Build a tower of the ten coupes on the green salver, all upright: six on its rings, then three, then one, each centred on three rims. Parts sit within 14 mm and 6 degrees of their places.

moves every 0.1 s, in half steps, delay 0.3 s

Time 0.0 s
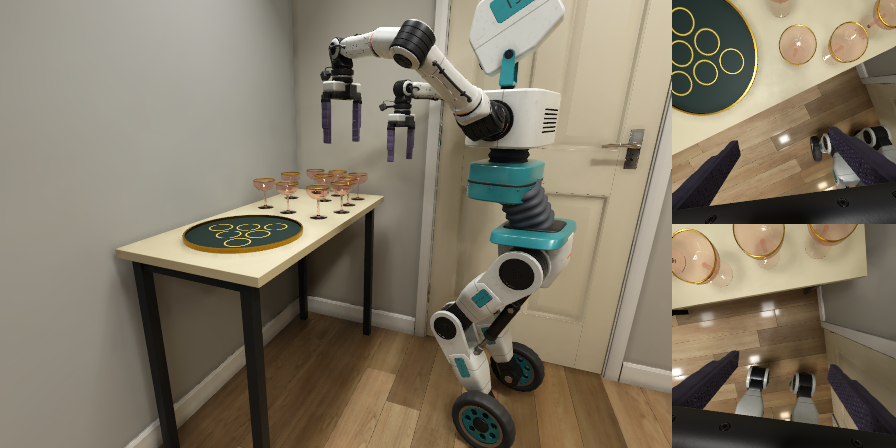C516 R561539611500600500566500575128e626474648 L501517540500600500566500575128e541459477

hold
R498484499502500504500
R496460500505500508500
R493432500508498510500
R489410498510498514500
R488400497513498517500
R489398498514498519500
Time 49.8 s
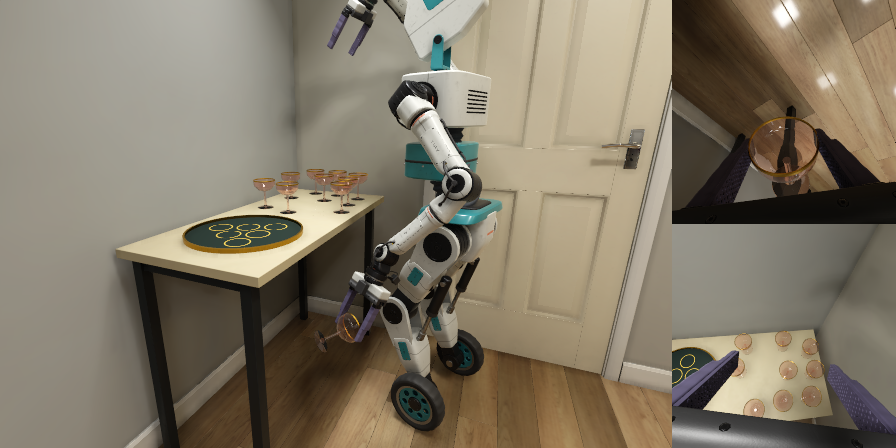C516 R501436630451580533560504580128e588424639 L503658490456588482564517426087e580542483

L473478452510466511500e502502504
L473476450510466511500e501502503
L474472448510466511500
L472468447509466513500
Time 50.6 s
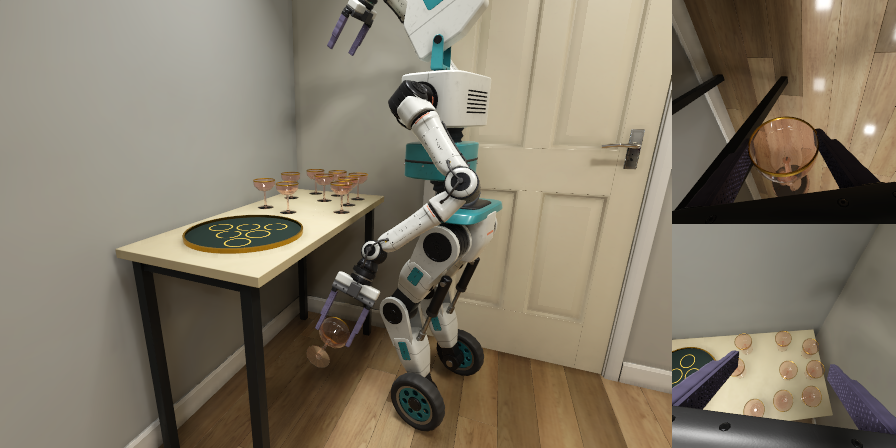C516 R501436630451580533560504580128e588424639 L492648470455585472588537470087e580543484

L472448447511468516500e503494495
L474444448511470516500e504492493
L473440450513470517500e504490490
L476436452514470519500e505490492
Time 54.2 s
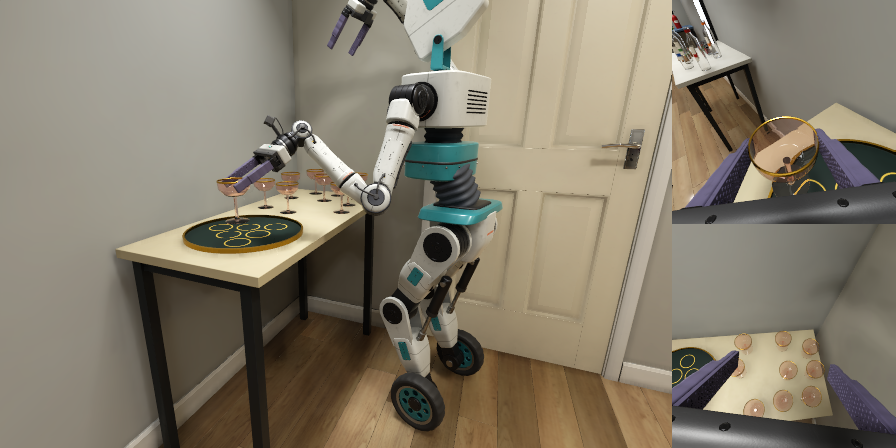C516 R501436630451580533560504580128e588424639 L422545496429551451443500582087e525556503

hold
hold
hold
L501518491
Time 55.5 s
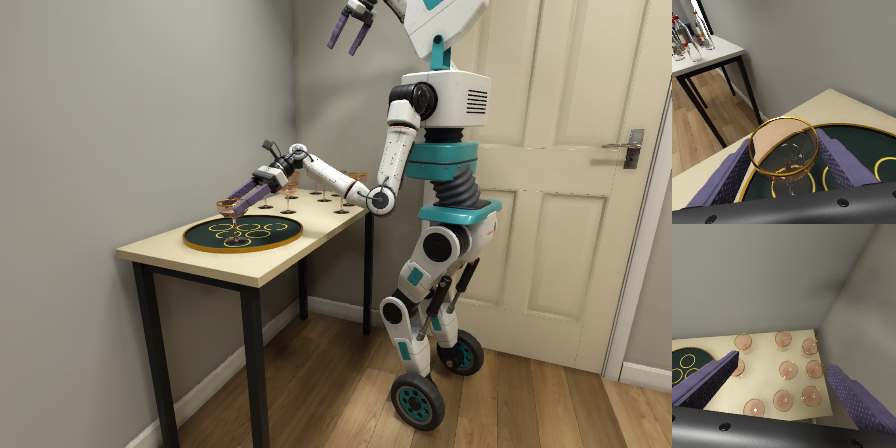C516 R501436630451580533560504580128e588424639 L419562499429551451443500582087e531559507

hold
L500504500500500500525
hold
hold
hold
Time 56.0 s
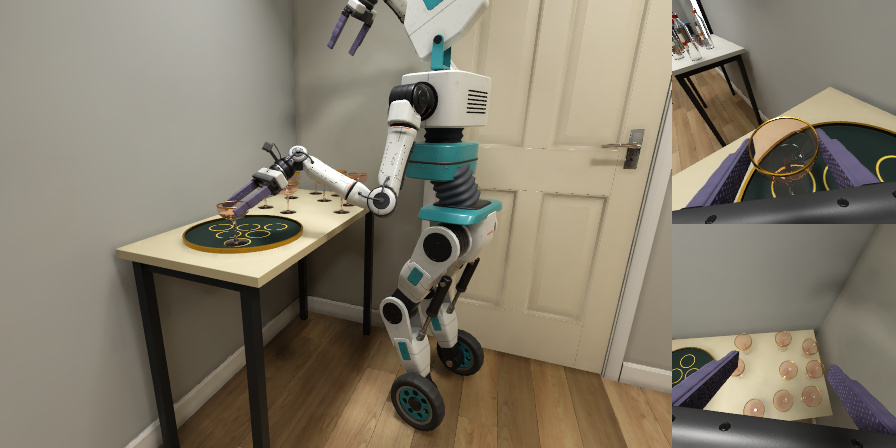C516 R501436630451580533560504580128e588424639 L419563499429550451443500582087e531559507

hold
hold
hold
hold
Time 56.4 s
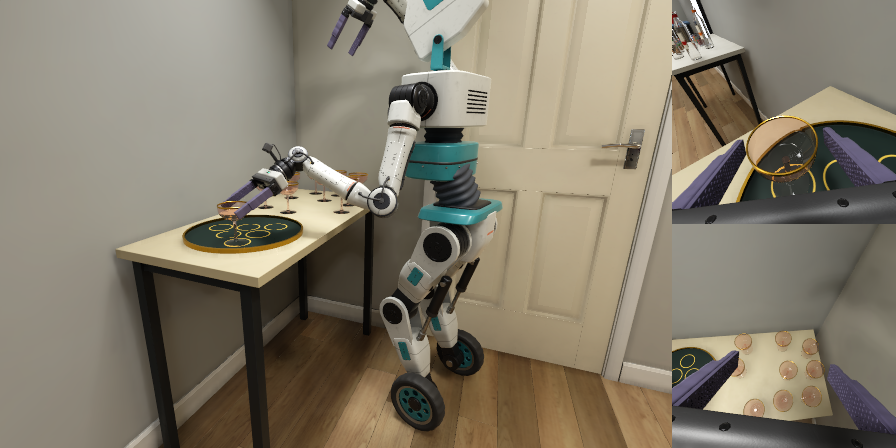C516 R501436630451580533560504580128e588424639 L419564499429551451443500582112e531559507

L501474503e487494494
L502446508500502500500
L505426522501506498500
L509416539501510498500
L515420559500516500500
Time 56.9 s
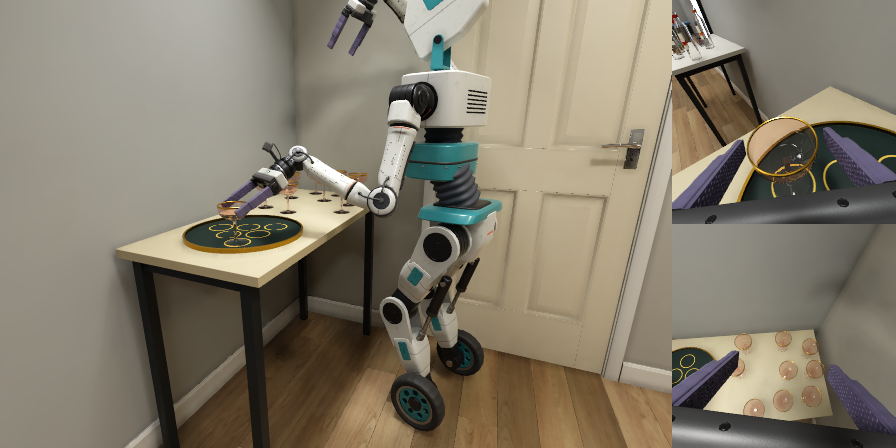C516 R501436630451580533560504580128e588424639 L419559500429550451443500582112e529558506

L518432576500522500500e469490508
L521448587500526500500
L522460592500532500500
L522472595500534500500
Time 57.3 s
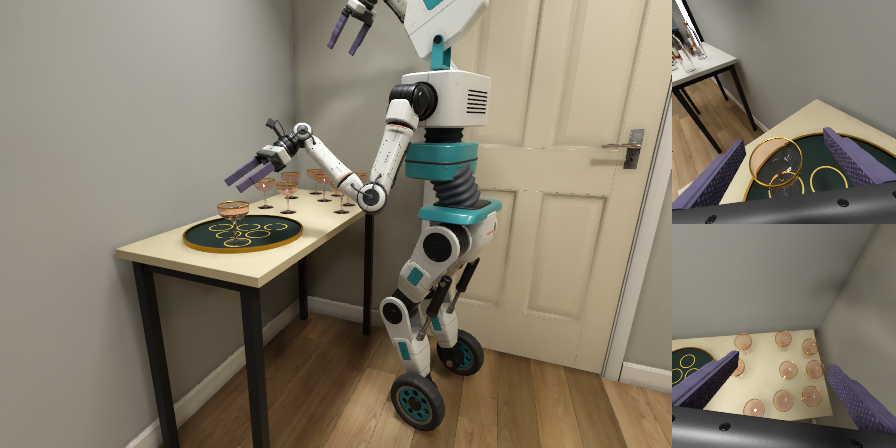C516 R501436630451580533560504580128e588424639 L422542510425551459452500588112e521556508

L524478596500534500500
L525486599501536498500e492500509
L525490599501536498500e491498511
L525492594500530500500e494500517
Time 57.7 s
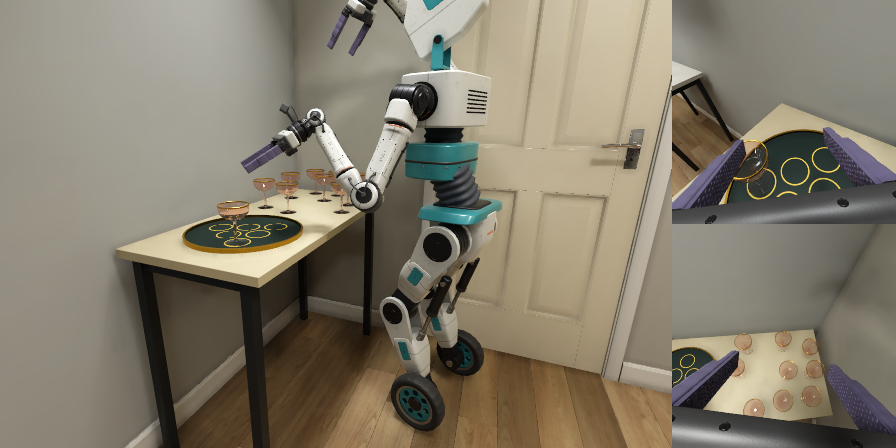C516 R501436630451580533560504580128e588424639 L426535528418551475471500596112e519556510

L523496586500524500500
L519500564501518498500
L512500541501512498500
L504500519
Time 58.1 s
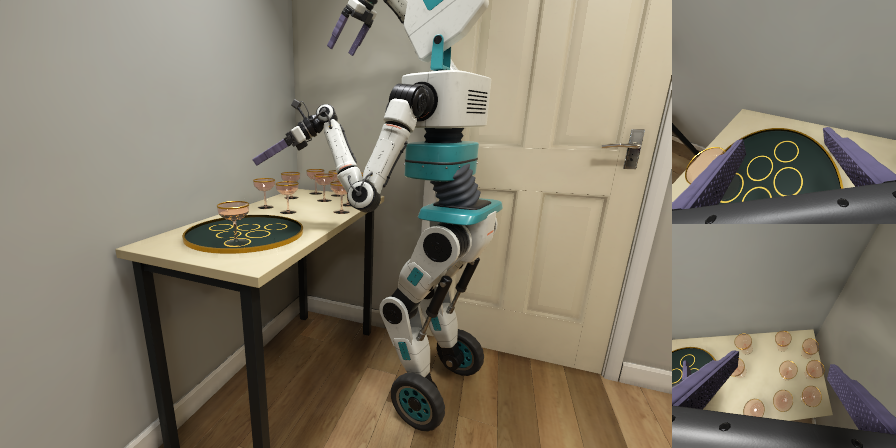C516 R501436630451580533560504580128e588424639 L432532549414551496496500600112e517556514

L501500506
L500500500
hold
hold
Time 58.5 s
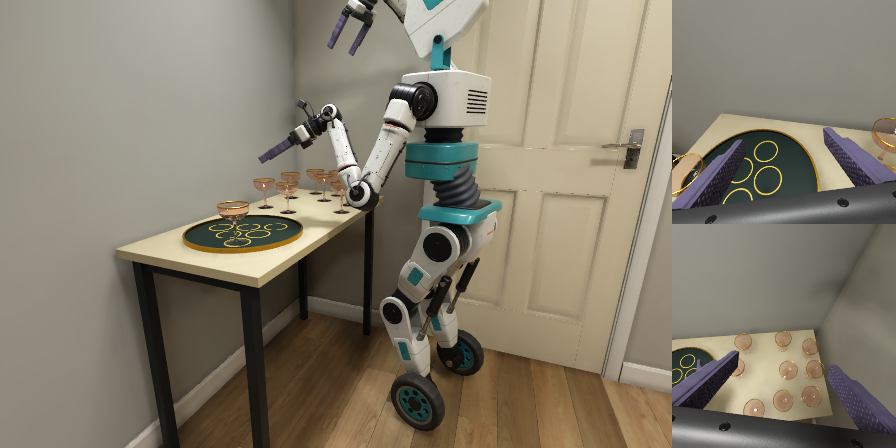C516 R501436630451580533560504580128e588424639 L435532559415552504505500600112e517556517

L500498507502502501500
L502494523504506500500e492496502
L505488544506510502500e484492506
L509480565509516501500e477490514
L513474587512522500500e469486518
L522468607513528501500e463482521
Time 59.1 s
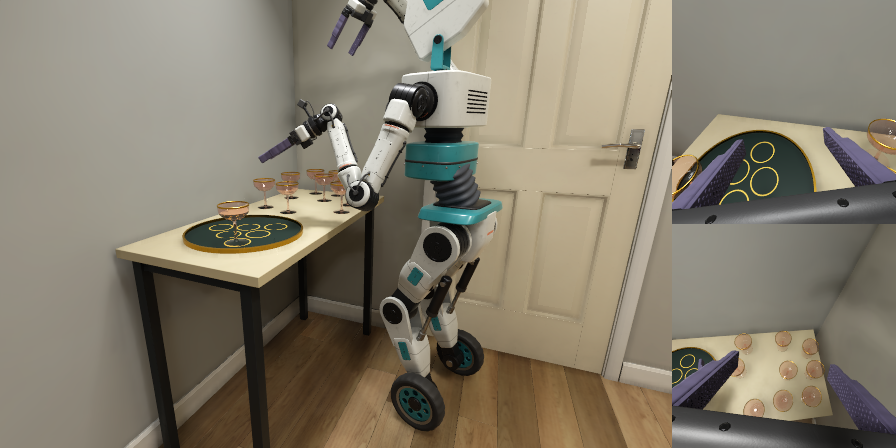C516 R501436630451580533560504580128e588424639 L435531563415552508508498600112e515555518

L534462621516534501500e459478524
L548458630515538498500e454472528
L564458633514542497500e448464529
L580460634511544498500e447458528
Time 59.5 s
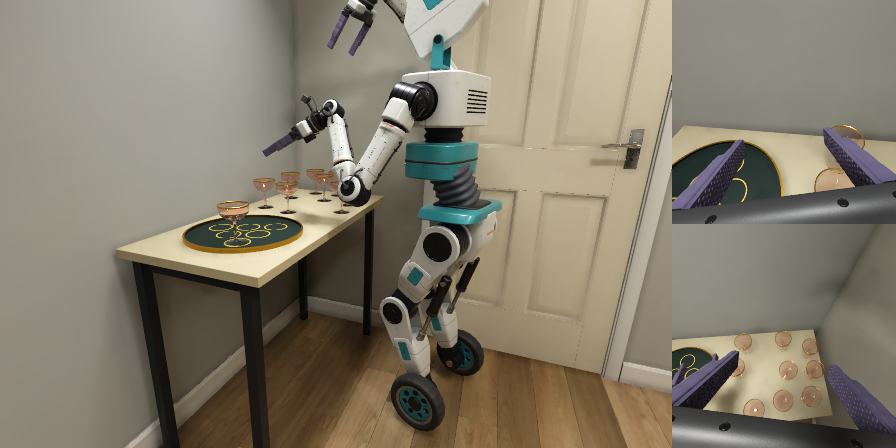C516 R501436630451580533560504580128e588424639 L439526580417550524523491597112e509553522

L595464630508546495500e444450528
L607472618504546493500e444442528
L615486602499546490500e446436525
L615500583491542487500e447430523
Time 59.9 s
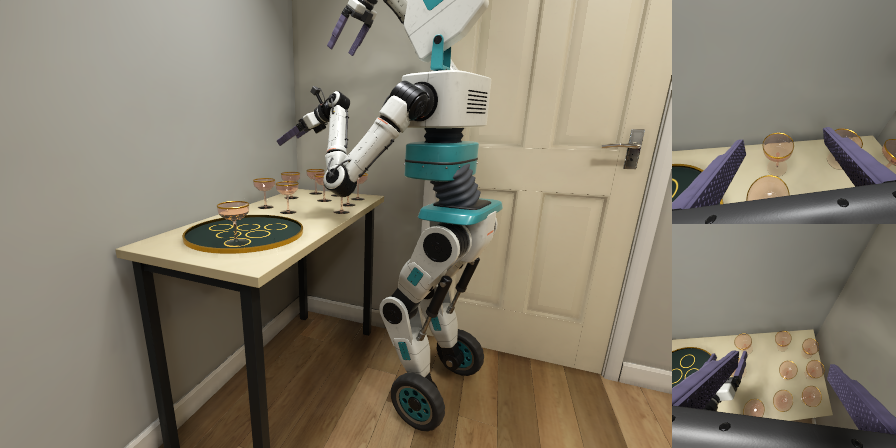C516 R501436630451580533560504580128e588424639 L452517609429547552550481585112e498545528

L615514561485538486500e449422520
L607530540481534485500e455418514
L594542517475526484500e459418509
L577552495470518483500e463414502
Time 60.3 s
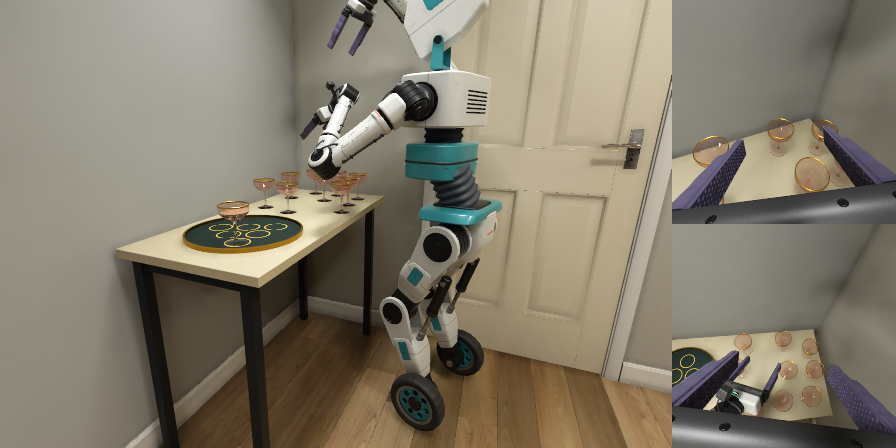C516 R501436630451580533560504580128e588424639 L480514633455554572575478563112e483526536

L561556475467512484500e471414498
L542558460466504483500e477418495
L528556449466496483500e483418494
L516550441465490485500e484420488
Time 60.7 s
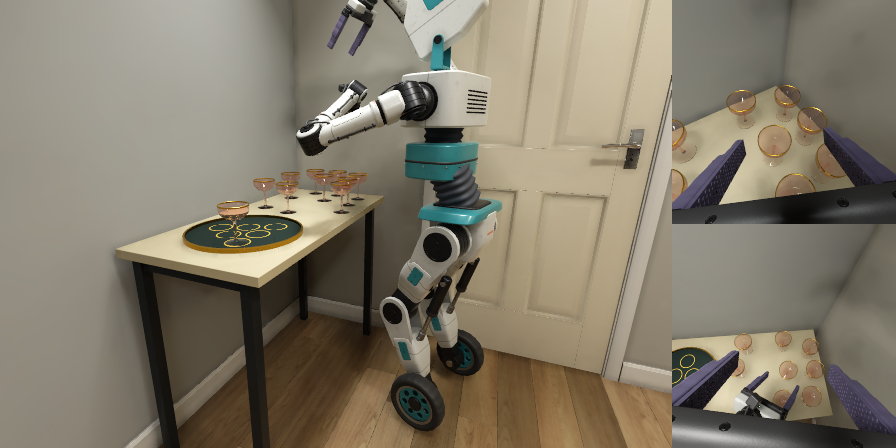C516 R501436630451580533560504580128e588423639 L499523635473571565582481554112e476508538

L505542437466486486500e489426484
L497534434470482488500e494434484
L494528435473478487500e499438483
L492522438476478489500e500446481
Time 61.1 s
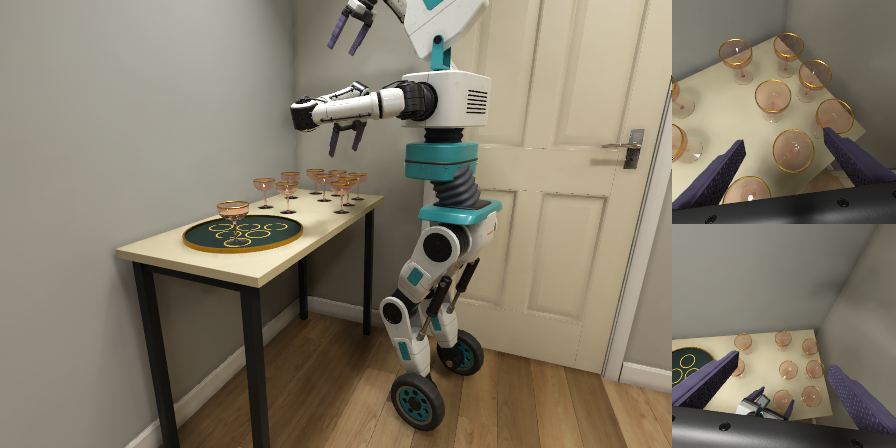C516 R501436630451580533560504580128e588424639 L504534625480586546578486561112e473495537

L492514445479478492500e502452485
L492510452482480491500e505460489
L494508461485482493500e503470488
L495504471489486495500e503478492
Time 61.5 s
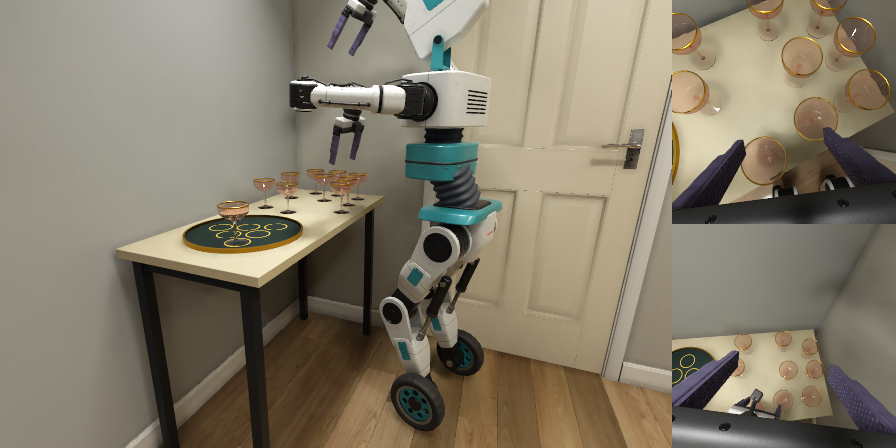C516 R501435630451580533560504580128e588424639 L502541610482596523565494576112e473479532

L497502479492490497500e502484494
L497502486495494497500e502492497
L499500494498498499500
hold
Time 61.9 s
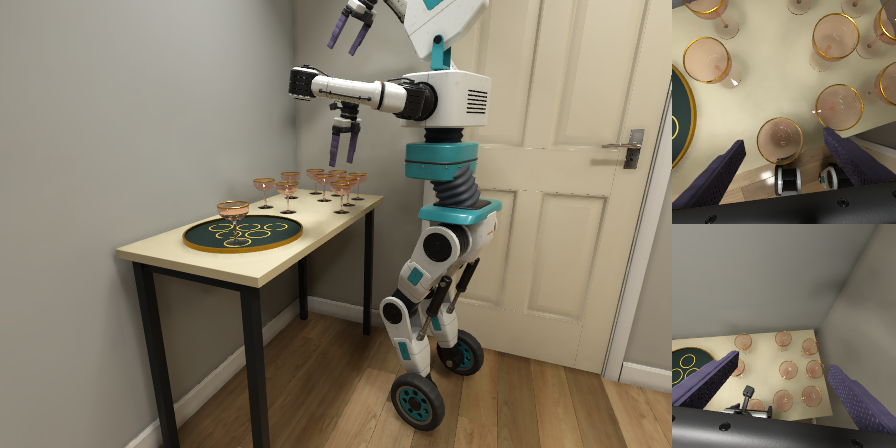C516 R501436630451580533560504580128e588424639 L501542602485598512556499583112e473474530

hold
L502518501
L503538499
L501550498
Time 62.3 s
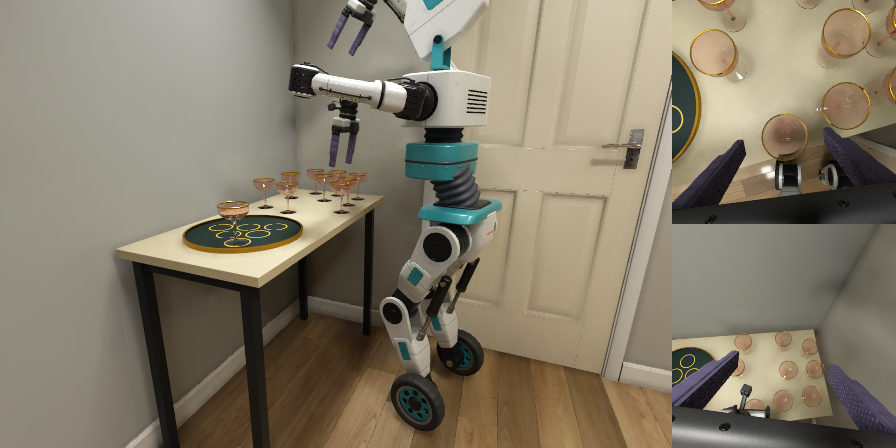C516 R501436630451580533560504580128e588424639 L501542601485598509553500585112e473473529

L501550498
L501542498
L502528501
hold
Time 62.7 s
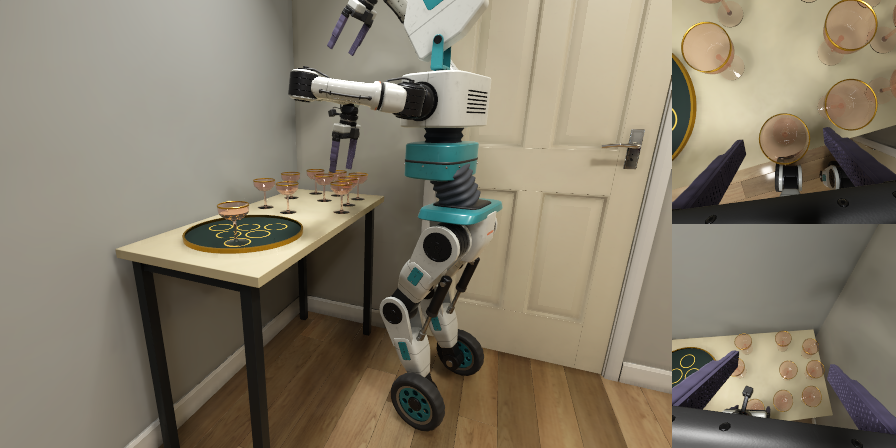C516 R501436630451580533560504580128e588424639 L501549601485598509553500585112e473476530

L500504500
L500500500
hold
L500504500
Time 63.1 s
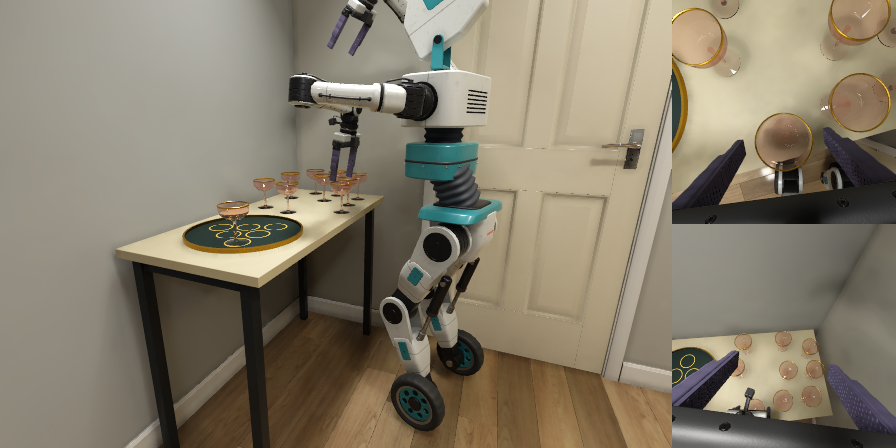C516 R501436630451580533560504580128e588424639 L501556600485598509553500585112e472480531

L500530500
L498554499e501520510
L498552499498500499500
L500536500
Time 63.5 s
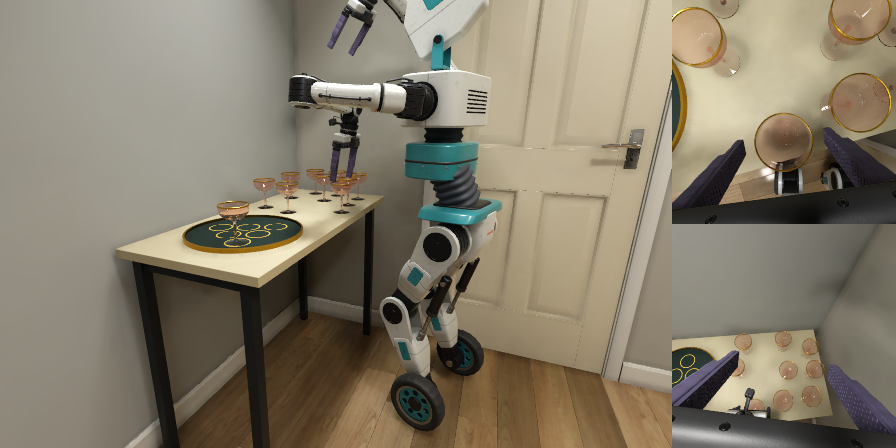C516 R501436630451580533560504580128e588424639 L501557600485598510553500585112e472480530

L503520499
L500506500
hold
hold
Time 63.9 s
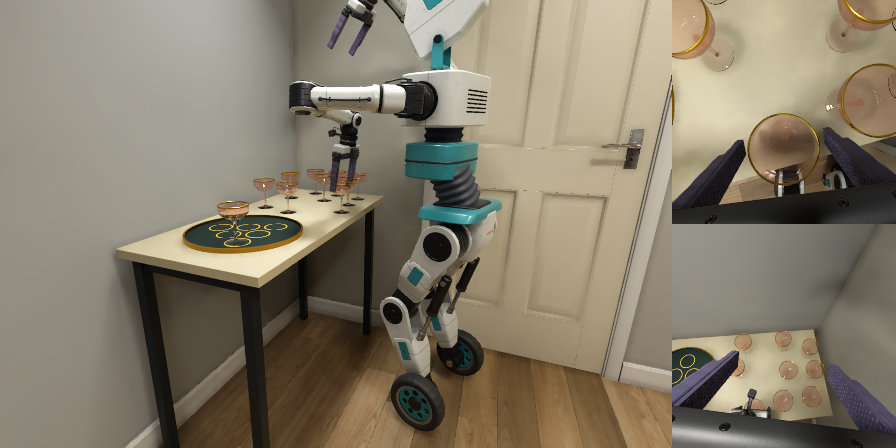C516 R501436630451580533560504580128e588423639 L501567600486599509553500585112e472485532

L500500500500500500472
hold
hold
hold
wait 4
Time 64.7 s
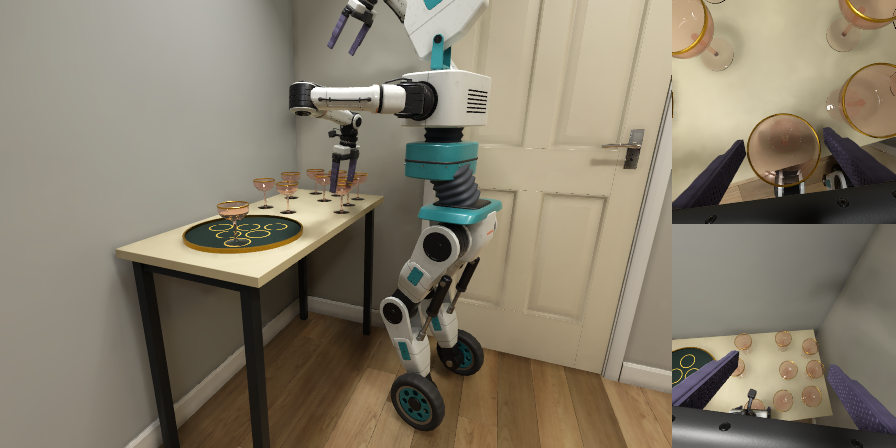C516 R501436630451580533560504580128e588423639 L501567600486599509553500585099e472485532

L497486498
L493460493
L475444479
L450444456499498502500
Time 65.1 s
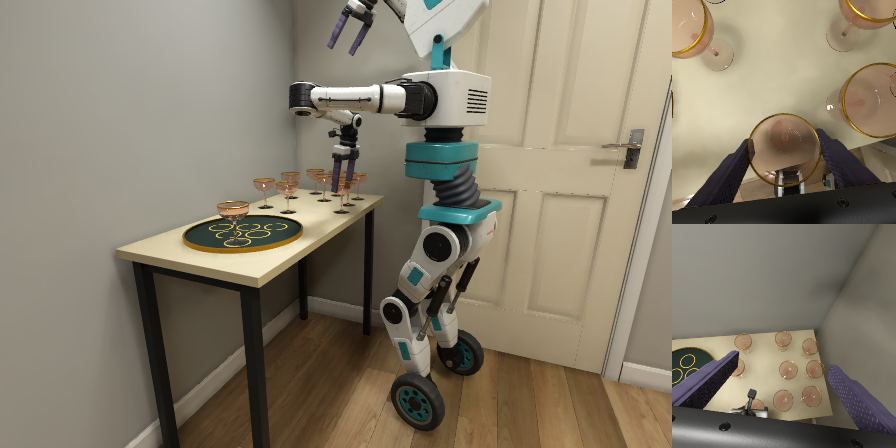C516 R501436630451580533560504580128e588423639 L501567600486599509553500585088e472485532

L429456440500496500500
L420470432500496500500
L418480431499496502500
L418486431499494502500e528500411
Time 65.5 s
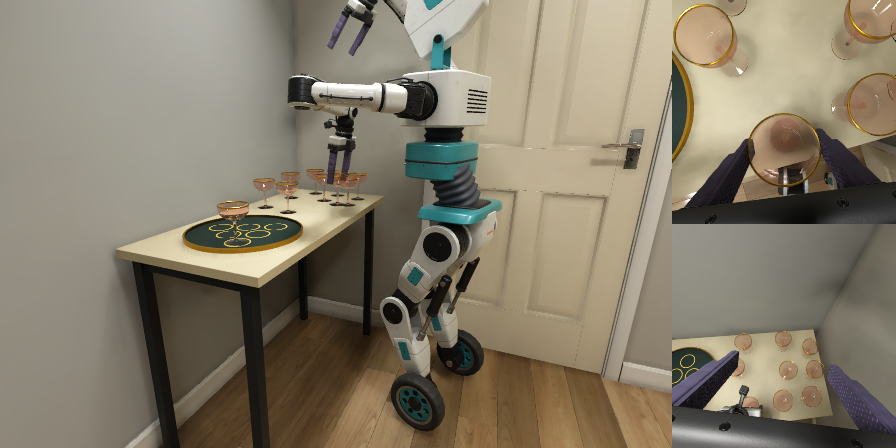C516 R501436630451580533560504580128e588423639 L493556593485599509553500585088e473480516

L416490430499494502500
L416492430499494502500
L416494430499494502500
L418498428500494500500
